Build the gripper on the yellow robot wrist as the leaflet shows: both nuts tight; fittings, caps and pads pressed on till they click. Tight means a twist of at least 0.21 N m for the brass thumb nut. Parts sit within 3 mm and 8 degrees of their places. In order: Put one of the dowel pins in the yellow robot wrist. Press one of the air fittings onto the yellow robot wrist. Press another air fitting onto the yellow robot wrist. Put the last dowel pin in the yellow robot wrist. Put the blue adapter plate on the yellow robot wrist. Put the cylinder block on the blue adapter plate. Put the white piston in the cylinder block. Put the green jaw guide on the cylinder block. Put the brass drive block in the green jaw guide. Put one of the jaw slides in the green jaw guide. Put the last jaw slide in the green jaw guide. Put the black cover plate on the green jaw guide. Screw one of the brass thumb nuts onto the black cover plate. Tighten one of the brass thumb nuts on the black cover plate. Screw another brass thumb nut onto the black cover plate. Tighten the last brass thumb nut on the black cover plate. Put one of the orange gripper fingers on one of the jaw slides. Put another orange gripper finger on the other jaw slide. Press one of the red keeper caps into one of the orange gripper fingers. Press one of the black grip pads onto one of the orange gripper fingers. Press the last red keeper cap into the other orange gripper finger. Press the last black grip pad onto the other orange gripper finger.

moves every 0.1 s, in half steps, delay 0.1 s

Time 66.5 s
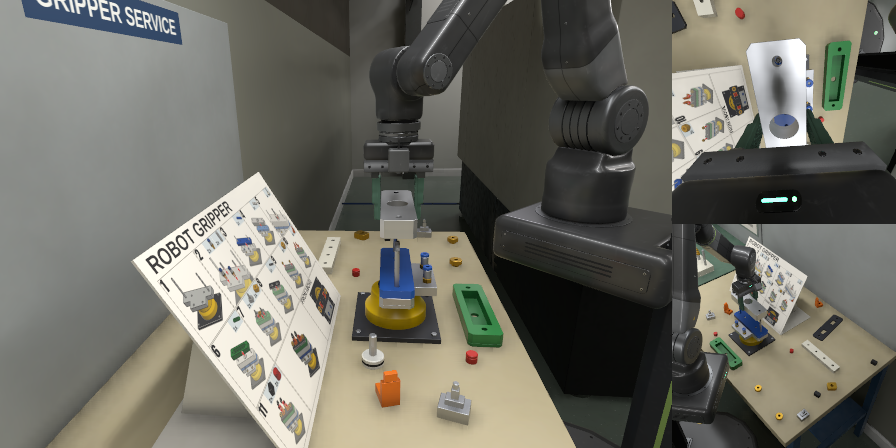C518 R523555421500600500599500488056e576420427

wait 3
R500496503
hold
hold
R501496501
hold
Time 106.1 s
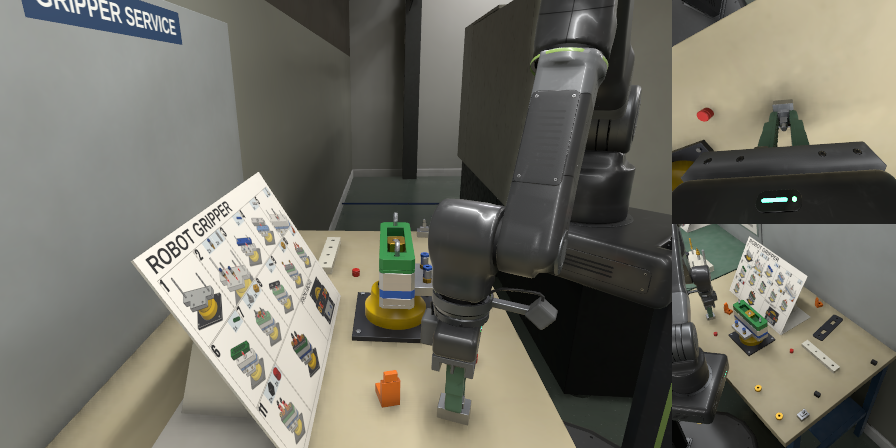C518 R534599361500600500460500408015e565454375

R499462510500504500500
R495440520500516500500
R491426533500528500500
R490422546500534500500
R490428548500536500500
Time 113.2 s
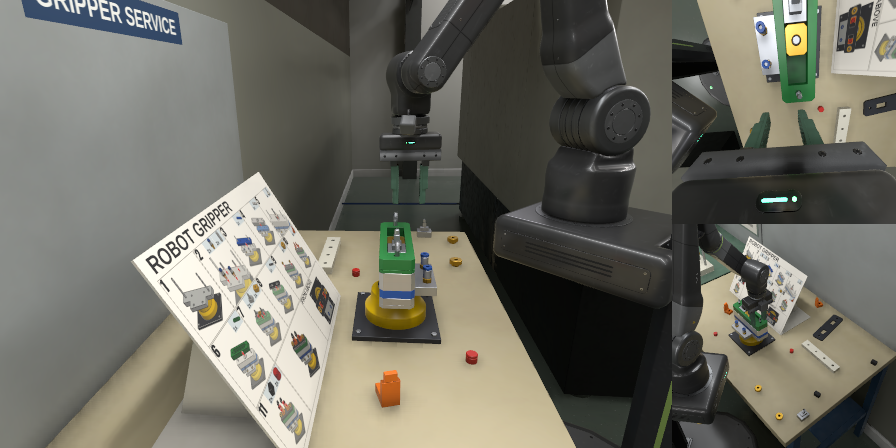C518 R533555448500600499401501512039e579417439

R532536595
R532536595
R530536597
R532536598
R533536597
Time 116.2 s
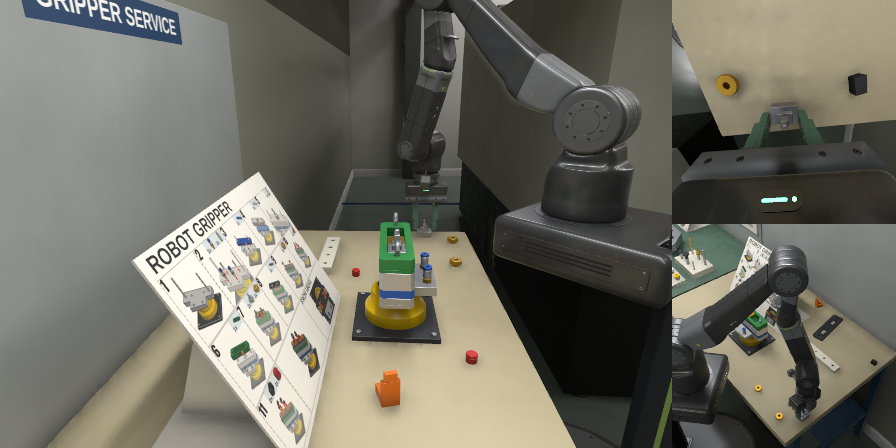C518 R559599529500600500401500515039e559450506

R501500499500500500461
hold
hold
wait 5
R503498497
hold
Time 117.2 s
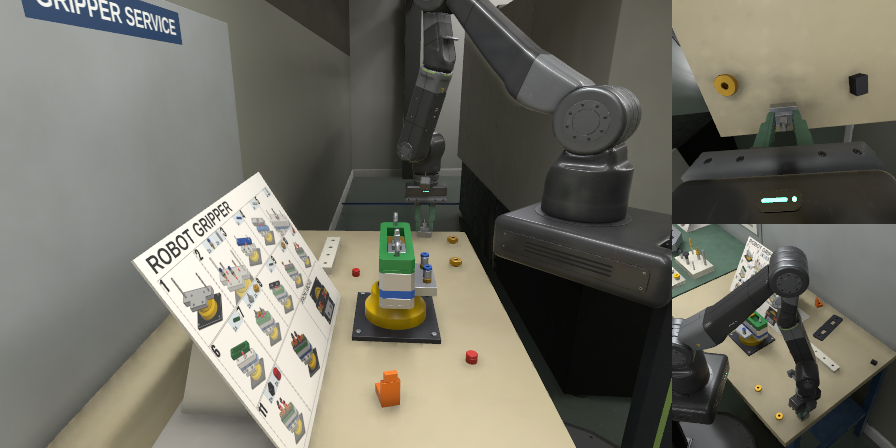C518 R559599529500600500401500515023e559451506

hold
hold
R500484494500498500500
R497468486500494500500
R489454465500486500500
R480448443500476500500
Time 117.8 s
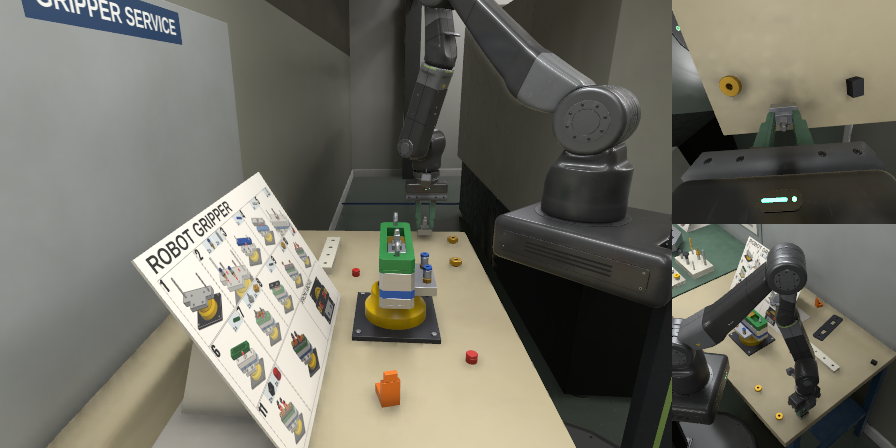C518 R559596528500600500401500513023e560448504

R475448427500468500500
R475452422500466500500
R473456423500466500500
R475458424500464500500
R476458426499464501500
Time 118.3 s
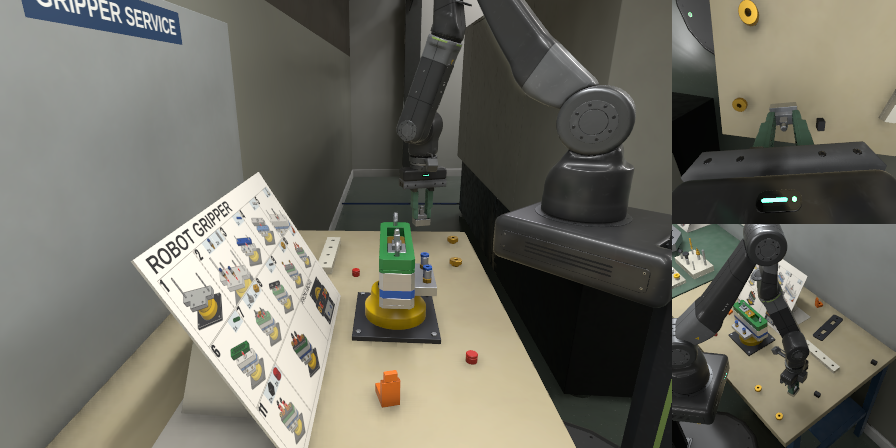C518 R552583509501600500401501484023e559435484

R476458429497464500500
R476460431499464499500
R478460433500466500500
R478460433499466501500
R478460433499464501500
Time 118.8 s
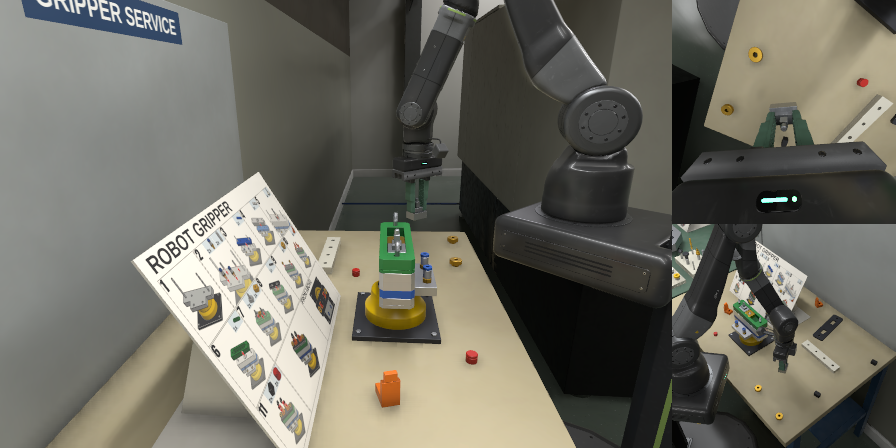C518 R545572489501600501412501452023e564426465

R478460433499464501500
R478460433500464500500
R478462433499464499500
R475460433497466500500
R475460433499466501500
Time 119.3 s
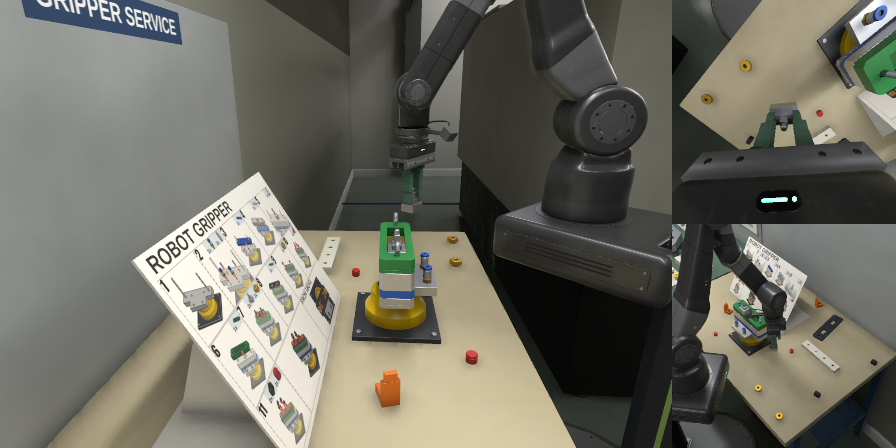C518 R538561471501600501434501425023e573419450

R475460430499464501500
R475460427499464501500
R473462423500466500500
R470468418499466499500
R470480415497464500500
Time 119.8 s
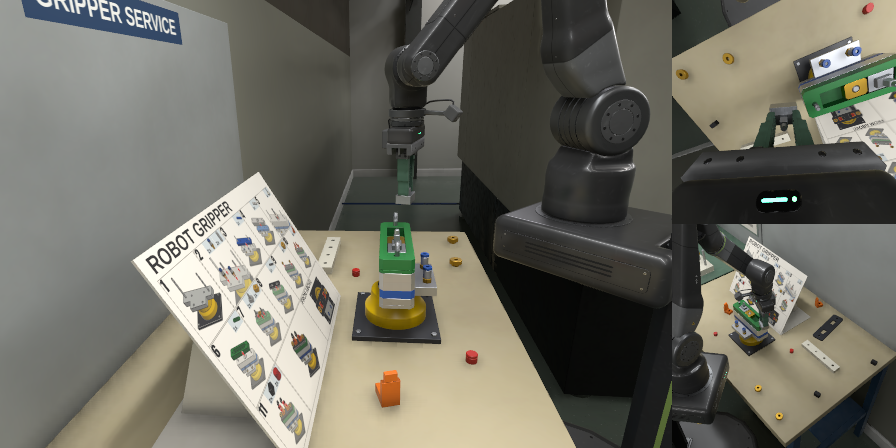C518 R531551450500600501463501407023e582416440

R472508422499468501500
R477534434500476500500
R485542461499486499500
R492538485
R499522499
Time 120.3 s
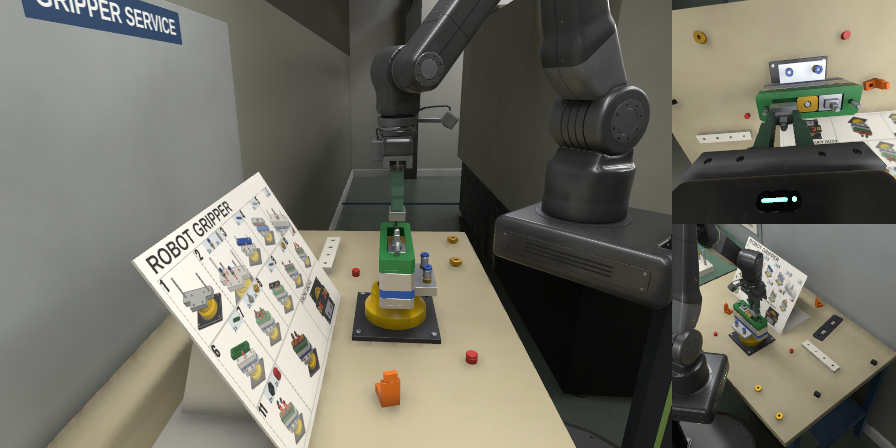C518 R525554431501600501488501401023e576419431

R501506501
hold
R501498501
hold
hold
hold
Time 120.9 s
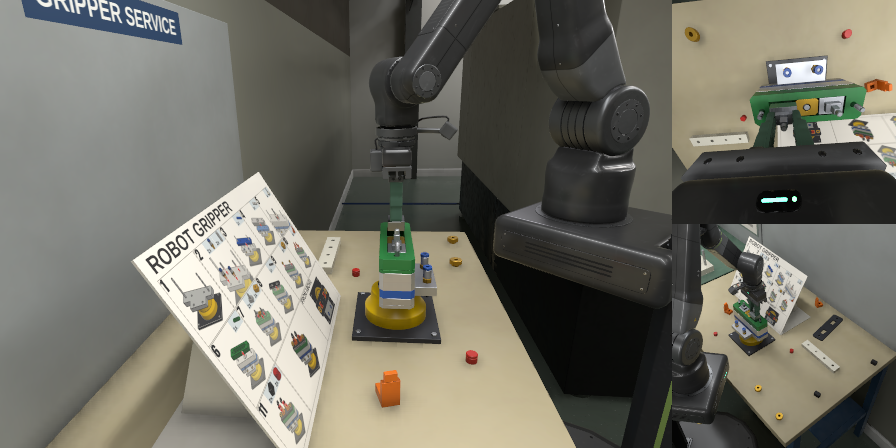C518 R524558431501600500488500401023e573420430

R502500504
hold
R501498501
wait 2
R501500501
R501504501
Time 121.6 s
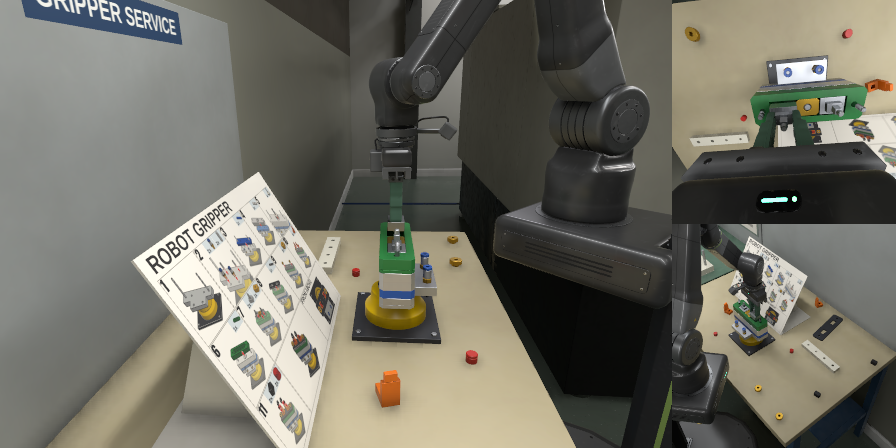C518 R524558431501600500488500401023e573420430

R501508501
R501510501
R501510501
R501510501
R501508501
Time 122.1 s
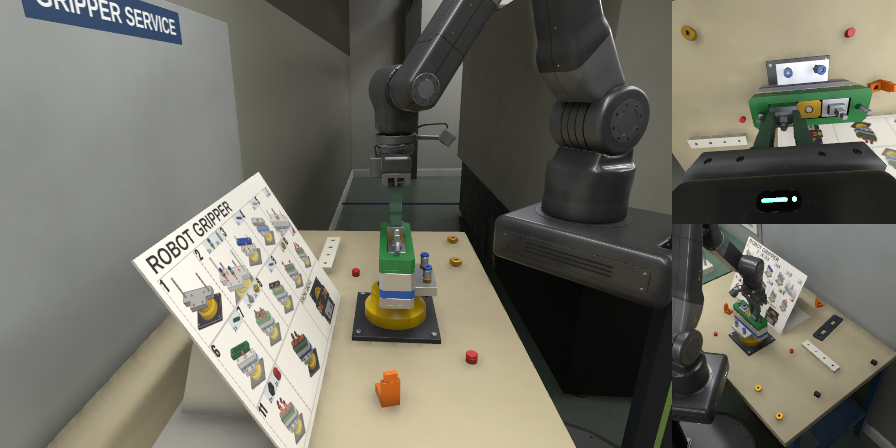C518 R524561431501600500488500401023e570422430

R501508501
R504510501
R504510501
R501508501
R501504501
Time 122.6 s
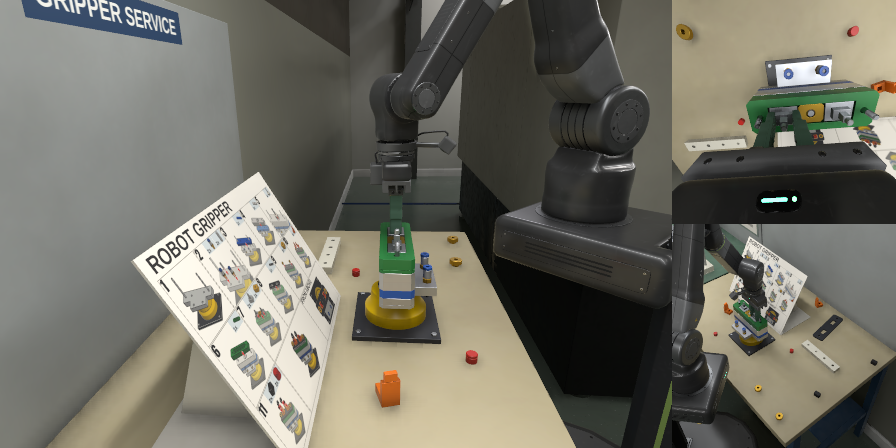C518 R524564431501600500488500401023e568423429

hold
hold
hold
R501500501499500501510
hold
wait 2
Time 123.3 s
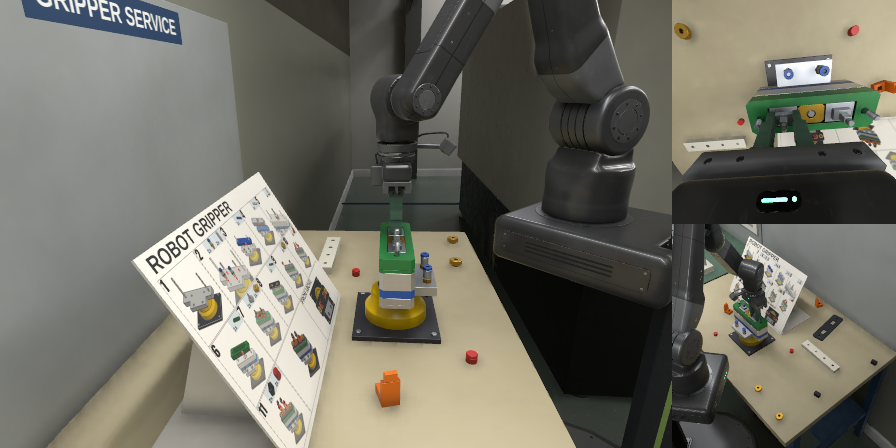C518 R524564431500600500488500401023e567423429

R501502501
R501500501500500500495
hold
hold
hold
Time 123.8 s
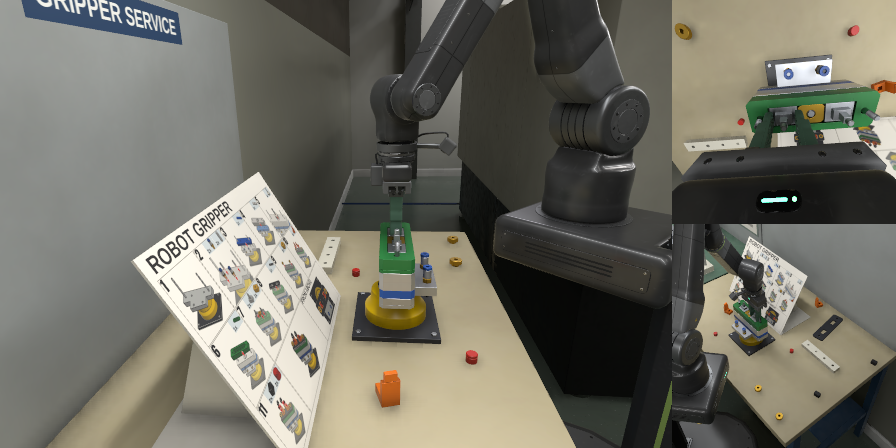C518 R524564431500600500488500401028e567423429

R501482501
R501466501
R497454503
R488448510499500501497
R458456527500498506500
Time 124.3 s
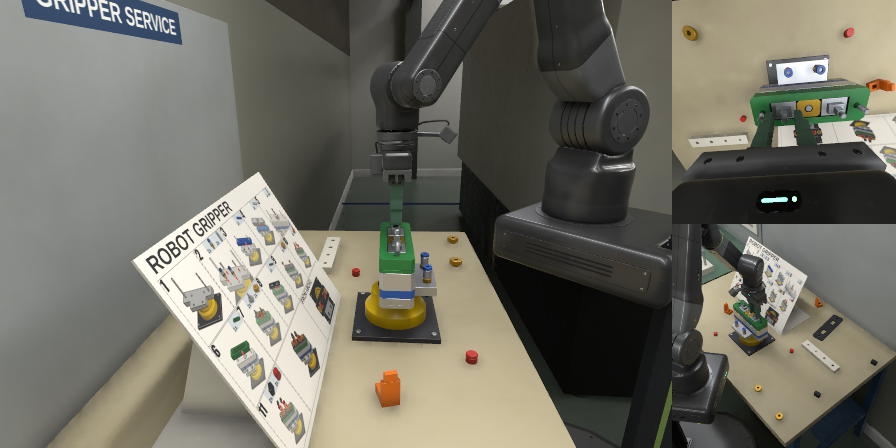C518 R524558432500600500488500401028e573420431

R431468542502496507540
R415478552502496507540
R410484558502496510540
R409488557502496513540
R410486555502496513540
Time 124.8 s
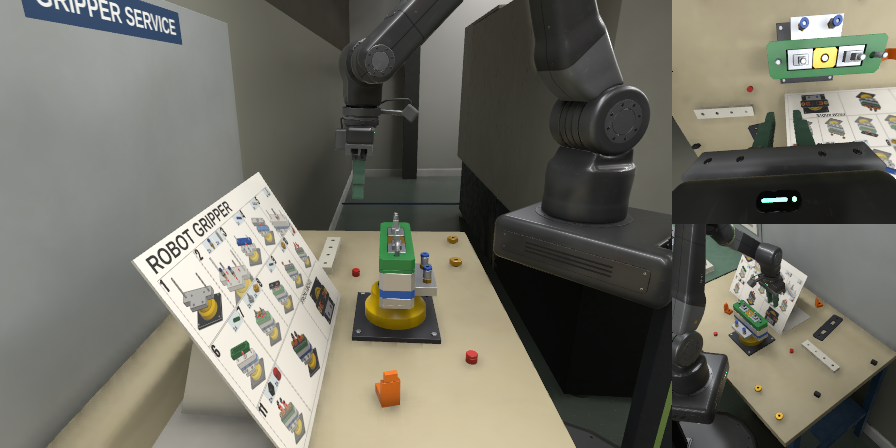C518 R505549443494600500491499400025e570421437

R409486557502494513540
R410486558500494514527
R410490555500494514500
R410496555500494514500
R411512554500496514500
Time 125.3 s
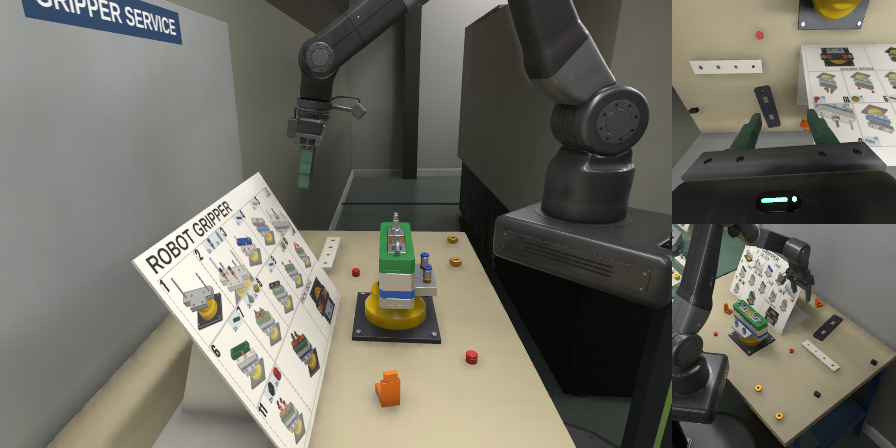C518 R479546459482598500496499400065e558427444

R417532551502496515500
R427554544502494515500
R439572536500494514500
R453586527499496513500
R465594520499496513500
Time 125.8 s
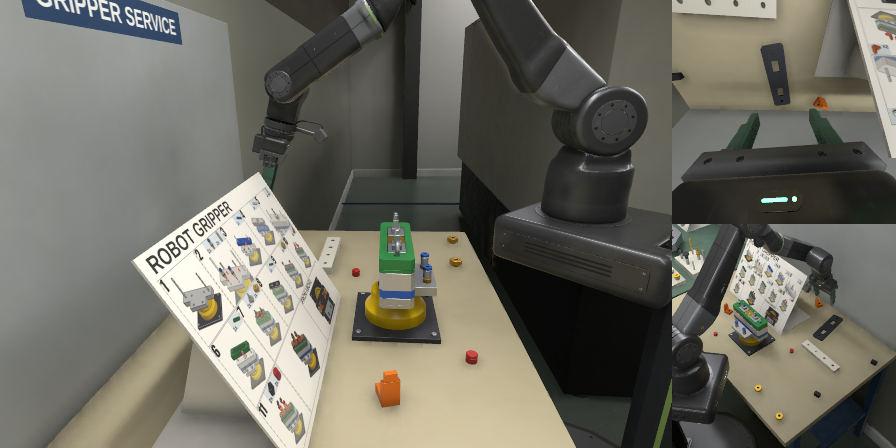C518 R457557472470595499502499400071e542441451

R475598512500496514500
R482600508502496513500
R489600503500496511500
R494596503499496510500
R500580500
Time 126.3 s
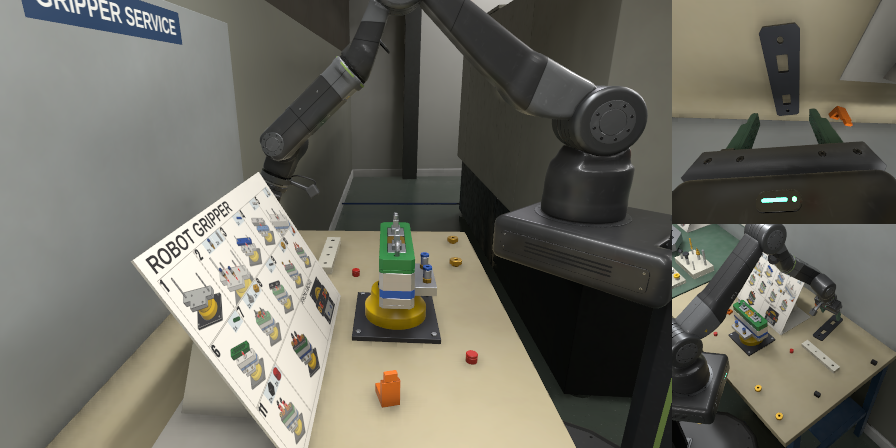C518 R449585476460592498506500400071e527459455

R503558500
R503528500
R503506500
hold
hold
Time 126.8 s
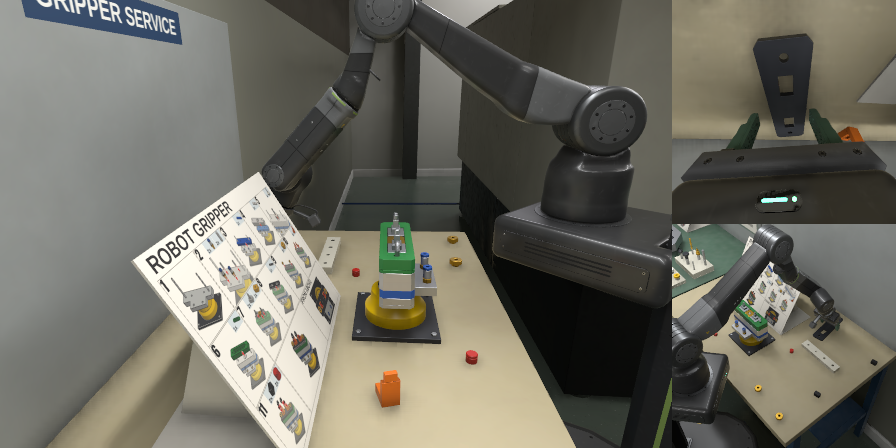C518 R449598476458591497507500400071e522468456

hold
hold
R504498498
hold
hold
R501496499
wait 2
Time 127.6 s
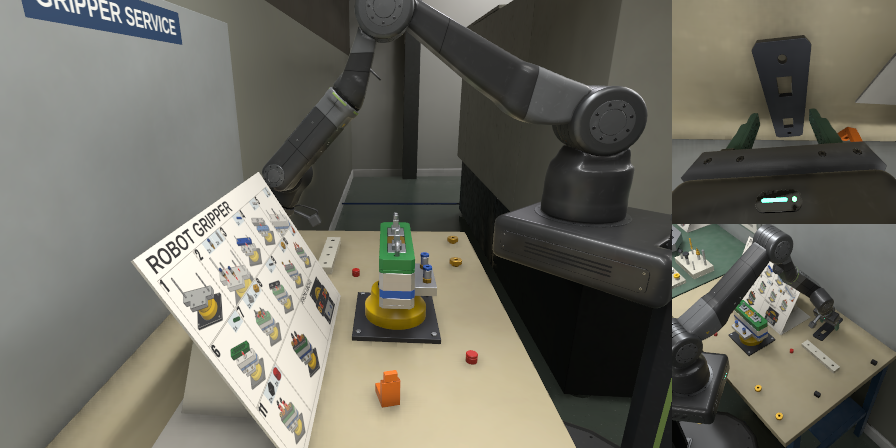C518 R449598476458591497507500400071e522468456

R501500499
R501504496
R501508493
R501508493
R501506496
R501508499
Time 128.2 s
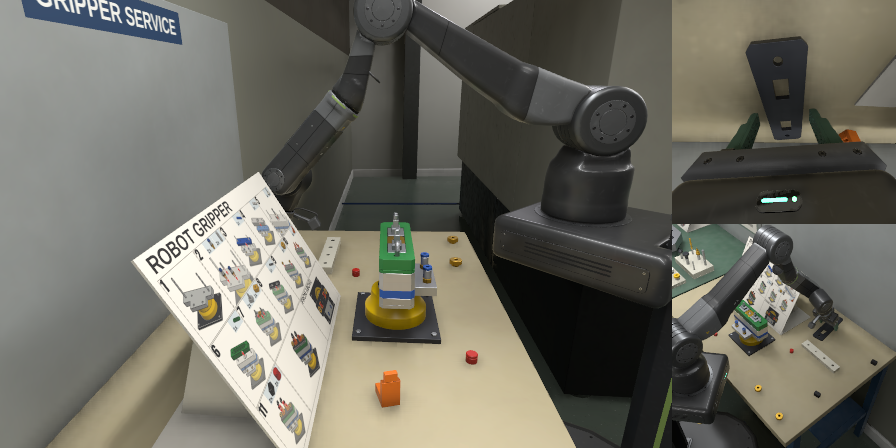C518 R449600475458591497507500400071e521470455

R501508499
R501508499
hold
hold
R503500500500498500460
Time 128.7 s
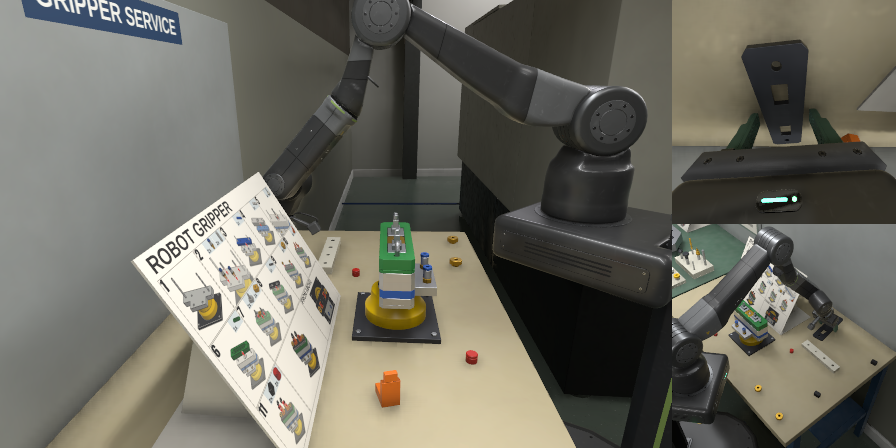C518 R449602474458591497506500400071e521471455

R503498500500500500460
R503498500499500501460
hold
R501498499500500500490
R501498499500500500490
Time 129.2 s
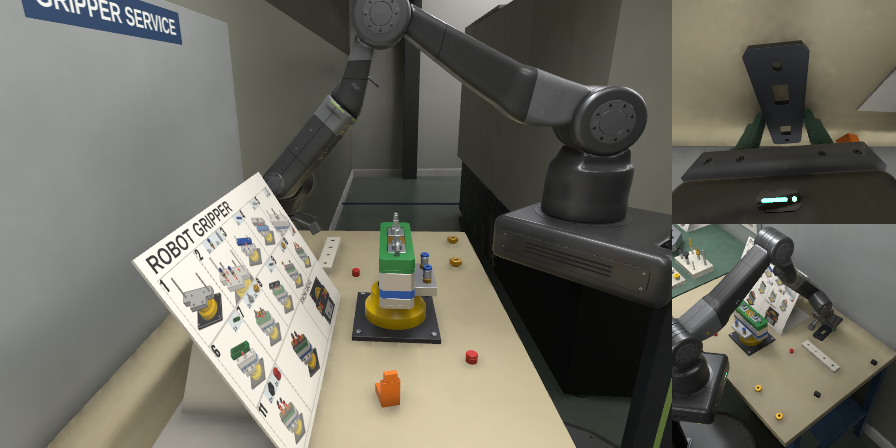C518 R449602474458591496507499400056e521471456

R503498500500500500490
hold
hold
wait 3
R501482499
R501462499
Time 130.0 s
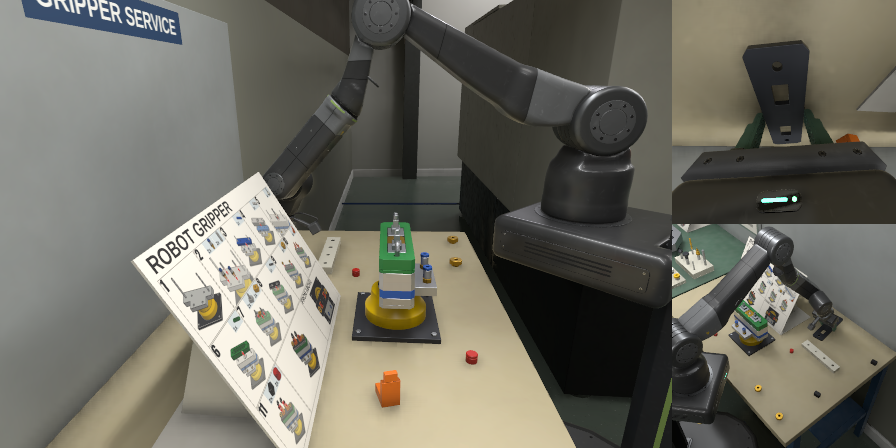C518 R449602474458591497507500400056e521471455

R501432499500494500500
R504410498500488500500
R506398497500482500500
R508394494500476500500
R510392493500474500500
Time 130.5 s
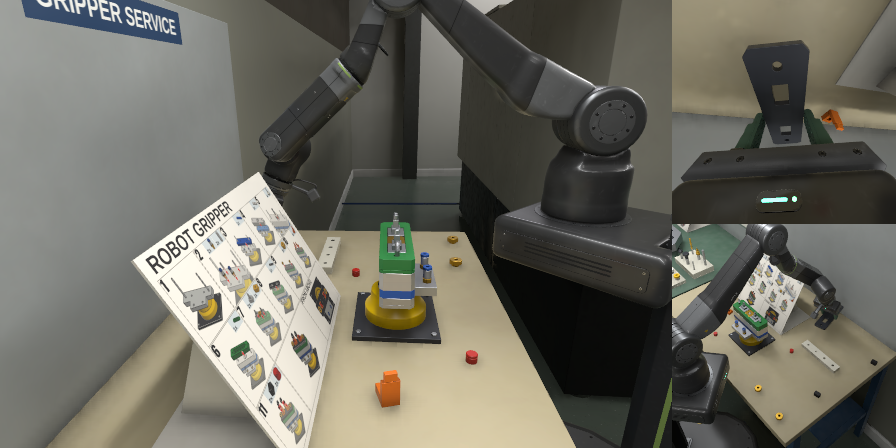C518 R449581474459591492518500402056e528458456

R514392491499474501500
R517394488499472501500
R521396484500470500500
R526396481500470500500
R532398478500468500500
